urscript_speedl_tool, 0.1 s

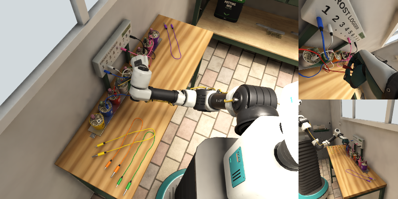R -46 890 687, 20 92 33, -33 -26 91, 0, tips 18 36 106, 19 56 108, 6 45 62, -10 43 55, -22 42 51. Base. Camera 1064, -1 86 51, 100 1 0

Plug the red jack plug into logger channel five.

speedl(in_tool([-0.020, 0.049, -0.007, -0.57, 0.21, 0.75]), a=5)
rq_move(255)
set_thumb([0.000, 0.000, 0.000])
set_index([0.000, 0.000, 0.000])
set_middle([0.000, 0.000, 0.000])
set_ring([0.000, 0.000, 0.000])
set_little([0.000, 0.000, 0.000])
set_base([0.000, 0.000, 0.00])
